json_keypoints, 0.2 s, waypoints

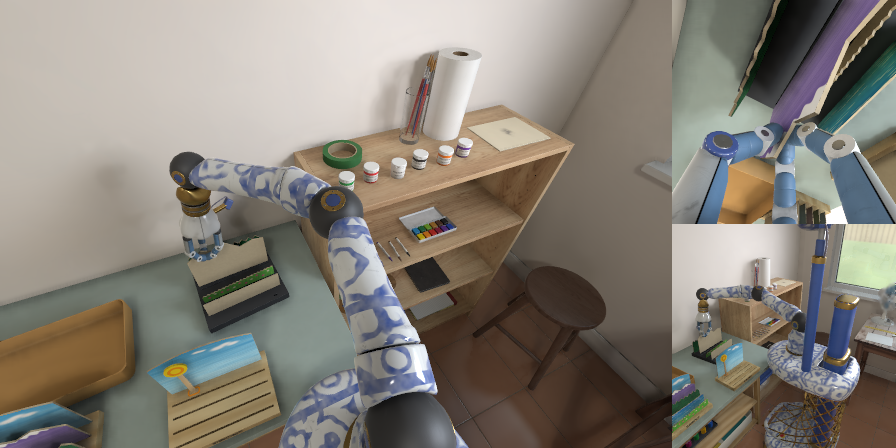R 616 222 149, -2 16 -99, -100 -9 0, 0, tips 0 -9 146, 5 4 146, -5 4 145. Base. Camera 15 118 774, 65 -28 -71, -40 -92 0
{"arm": {"points": [618.1, 202.9, 267.7, 626.1, 223.3, 149.3, 606.2, 221.6, 149.3], "thumb": [0.0, -9.0, 145.9], "index": [5.0, 3.9, 145.6], "middle": [-4.7, 3.8, 145.4]}, "base": [0.0, 0.0, 0.000]}

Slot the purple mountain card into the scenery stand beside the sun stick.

{"arm": {"points": [610.9, 208.6, 301.6, 638.5, 223.3, 182.1, 580.3, 229.5, 183.8], "thumb": [0.0, 19.5, 125.8], "index": [-26.4, -14.9, 113.4], "middle": [28.0, -16.0, 113.0]}, "base": [0.2, -0.2, 0.000]}
